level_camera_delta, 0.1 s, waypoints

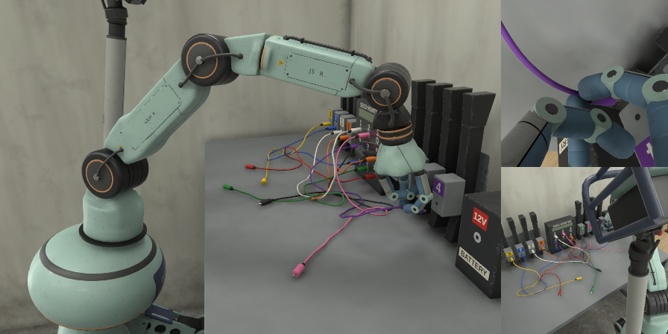R 290 359 708, 21 98 1, 97 -21 11, 14, tips 0 28 102, 8 -1 134, -8 -2 134. Base. Camera 447, -2 33 94, 100 6 0

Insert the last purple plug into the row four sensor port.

R504497499501497487502t500500500i482498488m519498487 B500501500
